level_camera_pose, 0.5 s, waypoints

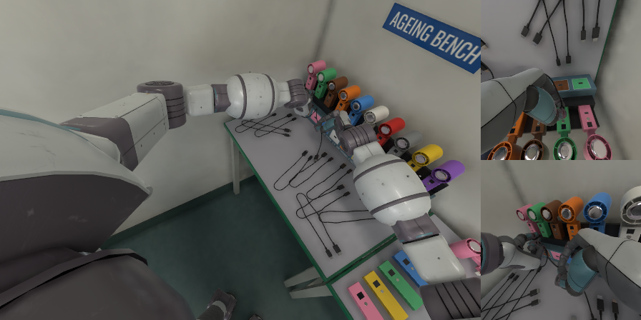R 330 636 621, -48 71 52, 74 0 68, 0, tips 25 47 133, 30 62 135, 9 56 79. L 321 611 776, 61 8 79, -11 -98 19, 0, tips 21 -48 153, 25 -69 155, 9 -55 79. Base. Camera 743, 0 82 57, 100 0 0
R583659405452571552574500568000t500500500i500500500m500500500 L580653444561508579489402519000t500500500i500500500m500500500 B500500500

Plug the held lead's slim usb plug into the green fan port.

Rt500510495i500491494 L580653444561508579488402519000t502484494i502516494
